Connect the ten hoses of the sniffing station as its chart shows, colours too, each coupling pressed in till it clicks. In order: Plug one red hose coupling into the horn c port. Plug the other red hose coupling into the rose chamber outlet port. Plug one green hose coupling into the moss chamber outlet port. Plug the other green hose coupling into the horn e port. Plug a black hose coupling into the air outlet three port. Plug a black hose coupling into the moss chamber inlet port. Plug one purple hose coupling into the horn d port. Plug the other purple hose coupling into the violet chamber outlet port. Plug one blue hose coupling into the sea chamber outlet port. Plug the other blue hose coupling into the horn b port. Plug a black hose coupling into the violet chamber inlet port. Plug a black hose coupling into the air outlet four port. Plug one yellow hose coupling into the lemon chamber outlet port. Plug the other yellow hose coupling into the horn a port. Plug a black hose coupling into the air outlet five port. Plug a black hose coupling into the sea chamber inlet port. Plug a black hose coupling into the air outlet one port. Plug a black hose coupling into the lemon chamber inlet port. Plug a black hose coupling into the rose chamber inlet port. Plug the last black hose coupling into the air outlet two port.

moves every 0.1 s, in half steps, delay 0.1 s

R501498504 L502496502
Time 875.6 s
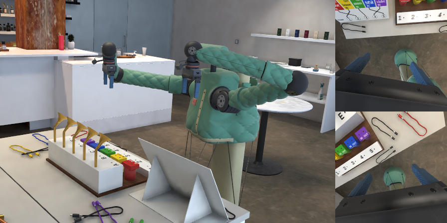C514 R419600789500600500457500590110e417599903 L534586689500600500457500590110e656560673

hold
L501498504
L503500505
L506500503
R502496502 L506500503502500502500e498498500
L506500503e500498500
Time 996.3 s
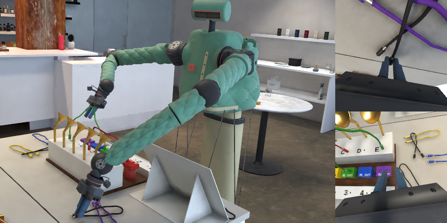C514 R396640752460576449421499561023e414570904 L427685566465588469566500425013e549566617

L518422515e520460487
L524412517e524448485
L528406518
L531402521
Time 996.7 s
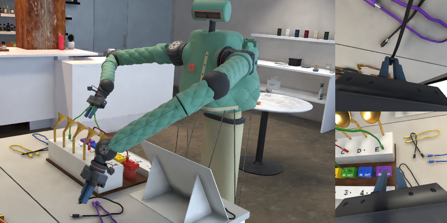C514 R396640752460576449421499561023e414570904 L431670569465588469566500425013e557555613

L535396525
L537394527e540438489
L539392528
L539396528
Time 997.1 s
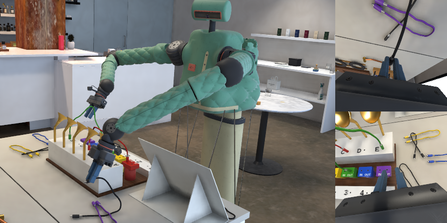C514 R396640752460576449421499561023e414570904 L437650574464588469566500425013e568541609

L537402525
L537398525e535448499
L537398527
L537398525
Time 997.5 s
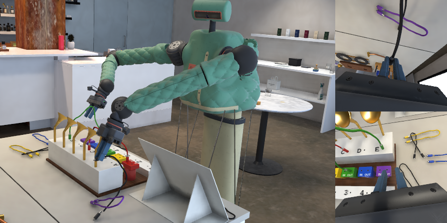C514 R396640752460576449421499561023e414570904 L444630579464588469566501425013e580528607

L537404525
L533412523e528462504
L531416521
L528428518
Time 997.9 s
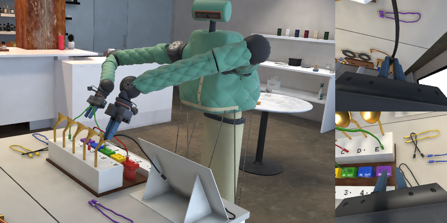C514 R396640752460576449421499561023e414570904 L451610584464588469566501425013e590518607

L524440515
L518450513
L515462510
L513474506
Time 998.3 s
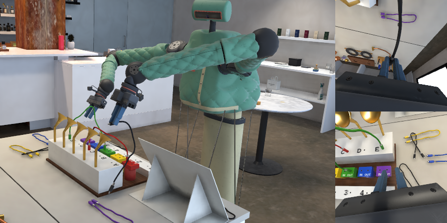C514 R396640752460576449421499561023e414570904 L455597588465588469566501425013e597513608

L510482503
L506490501
L504494501
hold
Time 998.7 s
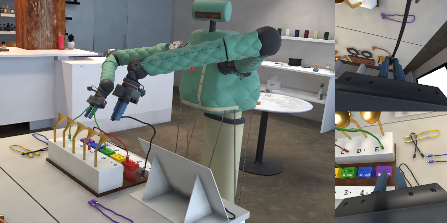C514 R396640752460576449421499561023e414570904 L456594589465589470566500425013e599511608

hold
hold
L504498501
hold
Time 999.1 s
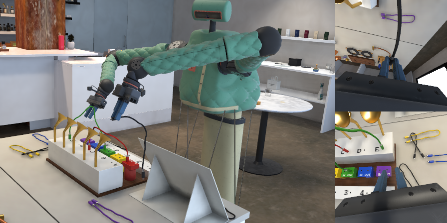C514 R396640752460576449421499561023e414570904 L456594589465589470566500425013e599511608

hold
hold
L504498501
hold
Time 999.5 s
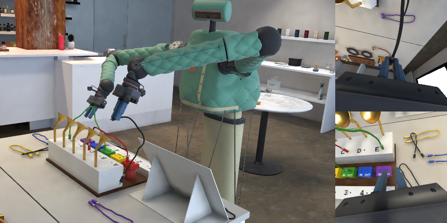C514 R396640752460576449421499561023e414570904 L456594589465589470566500425013e599511608

hold
hold
hold
hold
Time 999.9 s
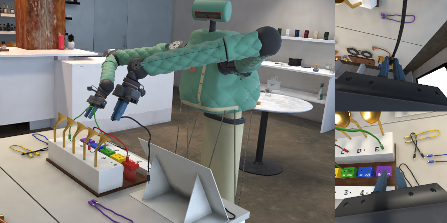C514 R396640752460576449421499561023e414570904 L456594589465589470566500425013e599512608

hold
hold
hold
hold
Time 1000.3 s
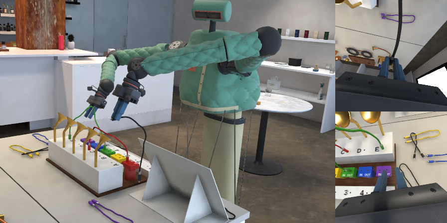C514 R396640752460576449421499561023e414570904 L456594589465589470566500425013e599512608

hold
hold
hold
hold
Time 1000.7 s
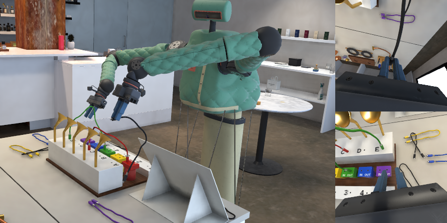C514 R396640752460576449421499561023e414570904 L456594589465589470566500425013e599512608

hold
hold
hold
hold
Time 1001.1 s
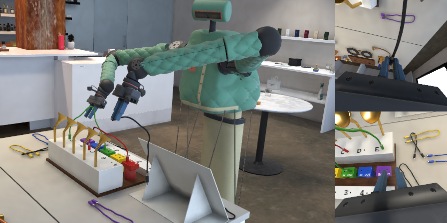C514 R396640752460576449421499561023e414570904 L456594589465589470566500425013e599512608

hold
hold
hold
hold
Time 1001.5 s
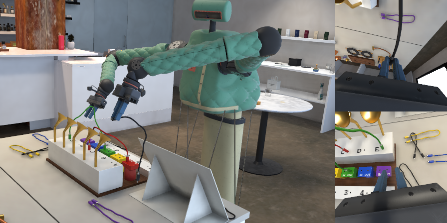C514 R396640752460576449421499561023e414570904 L456594589465589470566500425013e599512608

hold
hold
hold
hold
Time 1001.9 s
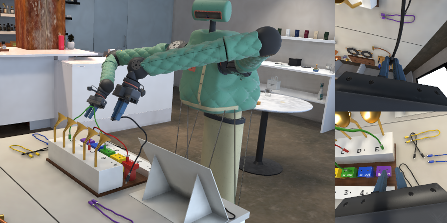C514 R396640752460576449421499561023e414570904 L456594589465589470566500425013e599512608

hold
hold
hold
hold
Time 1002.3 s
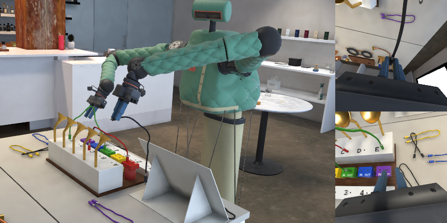C514 R396640752460576449421499561023e414570904 L456594589465589470566500425013e599512608

hold
hold
hold
hold
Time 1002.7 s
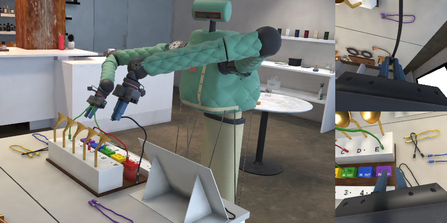C514 R396640752460576449421499561023e414570904 L456594589465589470566500425013e599512608

hold
hold
hold
hold
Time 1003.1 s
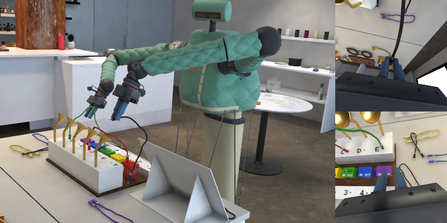C514 R396640752460576449421499561023e414570904 L456594589465589470566500425013e599512608

hold
hold
hold
hold
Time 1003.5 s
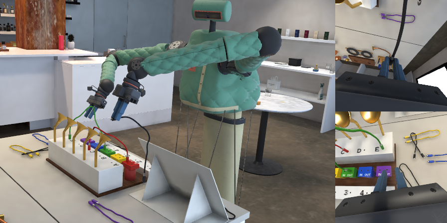C514 R396640752460576449421499561023e414570904 L456594589465589470566500425013e599512608

hold
hold
hold
hold
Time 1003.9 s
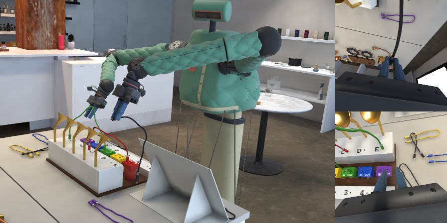C514 R396640752460576449421499561023e414570904 L456594589465589470566500425013e599512608

hold
hold
hold
hold
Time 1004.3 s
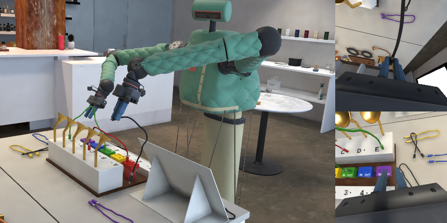C514 R396640752460576449421499561023e414570904 L456594589465589470566500425013e599512608

hold
hold
hold
hold
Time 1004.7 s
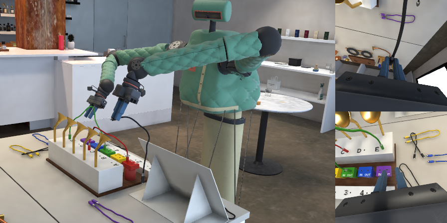C514 R396640752460576449421499561023e414570904 L456594589465589470566500425013e599512608

hold
hold
hold
hold
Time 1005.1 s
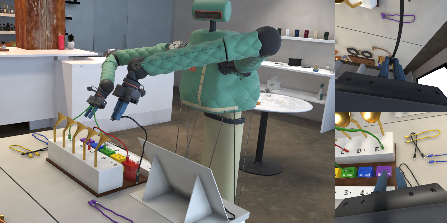C514 R396640752460576449421499561023e414570904 L456594589465589470566500425013e599512608

hold
hold
hold
R506496497 L506494501498502500500e484498502
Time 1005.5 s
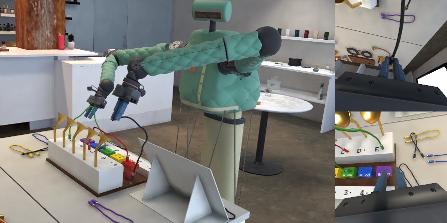C514 R396640752460576449421499561023e414570904 L456594589465589470566500425013e599512608

R511494493 L506492501498506498500e486496502
R518492488 L508486503496510497500
R527490482500498500527 L509480505494516497500
R536486475 L513472506491522495500
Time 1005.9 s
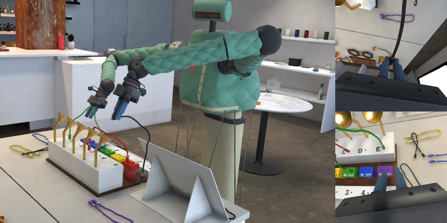C514 R397640751460576449421499561023e413571903 L457593589465588470563499423013e600510609

R543484468500498500500 L515468508489528492500
R550482463500496500500 L517464508487532492500
R554482459 L517460510485536492500
R563478452502496500500 L519452511481540489500e509480505
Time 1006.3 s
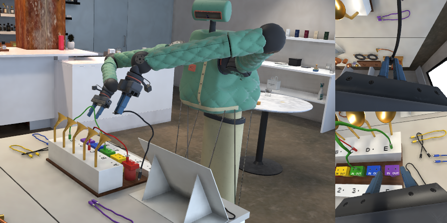C514 R405637744461576448419499559050e411575897 L459587590463588469547490413013e604508609

R570478447502496500500 L522448513480546487500e511476508
R575476442500494500500 L522442515478550487500
R577474440500494500500 L524444517478550487500
R577472440500496500500 L524442515478550487500
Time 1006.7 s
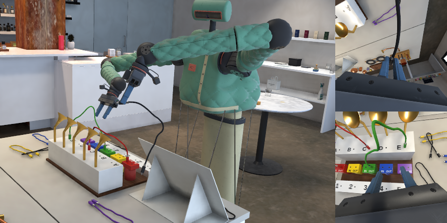C514 R418633734463576447418499557050e406583885 L463577593460587469516474405013e610504611

R579474440500496500500 L524442515478550487500
R577476442500494500500 L522442515476550487500e515484506
R575476442500494500500 L522444515476550487500e515482508
R577474442500494498500 L522444517476550487500e515486506
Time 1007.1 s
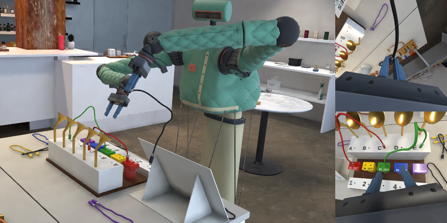C514 R434628722465576446416499554050e402592866 L467566596457585470480458411013e617501612

R574474444 L524452517478546487500e516492504
R573472443500496500500 L526454520475546488500e518492504
R570478447500494500500 L529460522475548488500
R572476447500494500500 L533462525474548486500
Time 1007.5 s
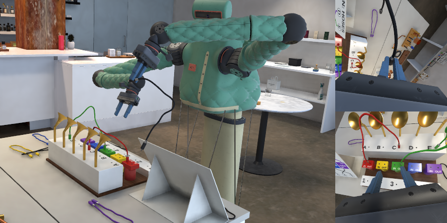C514 R449624709467577445414500551050e400599844 L472556599455584470448448432013e623498614

R574474444500494500500 L537468527472550486500
R577474442 L538474532471550488500
R574476444500496500500 L542482534473548488500e532508504
R574474444500494500500 L544486534472548486500e531504506
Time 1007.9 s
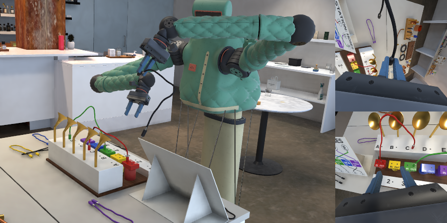C514 R464619697469577444412499548050e401603822 L479550604452582470425444466013e632499615

R572474445500494500500 L546492535472548486500e534510505
R574474446498494500500 L543498536471548488500e536518503
R574474444498494500500 L545504537469548488500e536522503
R574474444e521474392 L542512534469546488500e534524503
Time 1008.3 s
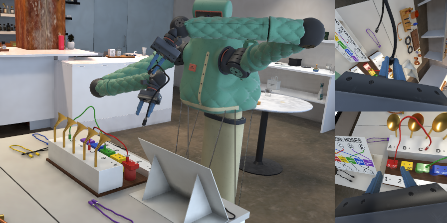C514 R479614685471577443410499544050e406605798 L488549610449581471415448505013e643501617

R572474445500496500500e515450395 L540516532469546488500e530524504
R563476452500496500500e519460410 L535522527471544488500
R554480459500496498500e516460426 L531524526471544488500
R547482466500496498500e511450435 L529530526469544488500
